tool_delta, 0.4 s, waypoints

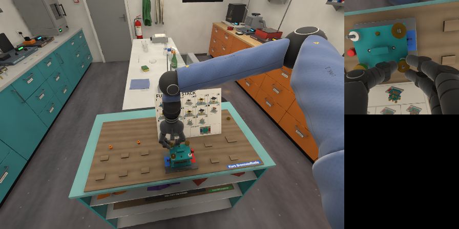R -2 625 460, 0 100 1, -100 0 2, 13, tips 0 -18 177, 15 17 178, -15 17 178. Base. Head -4 42. Camera 761, 0 67 74, 100 0 0

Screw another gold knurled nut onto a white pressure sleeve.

R502500500500500589488t500508497i500494498m500494497 B500500500 E499500
